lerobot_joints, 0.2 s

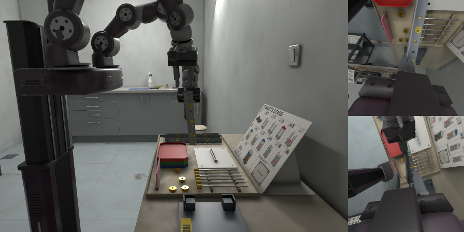R joints -7 12 27 110 44 33 -111, 405 -62 394, 6 39 -92, 99 -17 0, 38. L joints -6 45 25 94 63 36 28, 423 36 249, -9 -52 -85, 99 -17 0, 2. Torso joints 931. Base. Camera 371 -900 444, -1 98 -20, 100 0 -1
{"right_j1.pos": -7.0, "right_j2.pos": 11.7, "right_j3.pos": 26.9, "right_j4.pos": 109.6, "right_j5.pos": 44.1, "right_j6.pos": 32.7, "right_j7.pos": -111.1, "right_grip.pos": 40, "left_j1.pos": -5.6, "left_j2.pos": 44.7, "left_j3.pos": 24.6, "left_j4.pos": 94.5, "left_j5.pos": 62.6, "left_j6.pos": 36.0, "left_j7.pos": 27.8, "left_grip.pos": 2, "t1.pos": 930.5, "forward.pos": 0.0, "left.pos": 0.0, "turn_left.pos": 0.0}

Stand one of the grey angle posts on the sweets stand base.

{"right_j1.pos": -8.2, "right_j2.pos": 14.6, "right_j3.pos": 27.5, "right_j4.pos": 109.6, "right_j5.pos": 48.9, "right_j6.pos": 29.7, "right_j7.pos": -115.5, "right_grip.pos": 40, "left_j1.pos": -5.6, "left_j2.pos": 43.9, "left_j3.pos": 26.8, "left_j4.pos": 92.8, "left_j5.pos": 62.5, "left_j6.pos": 36.1, "left_j7.pos": 27.9, "left_grip.pos": 0, "t1.pos": 933.5, "forward.pos": -0.1, "left.pos": 0.1, "turn_left.pos": 0.0}
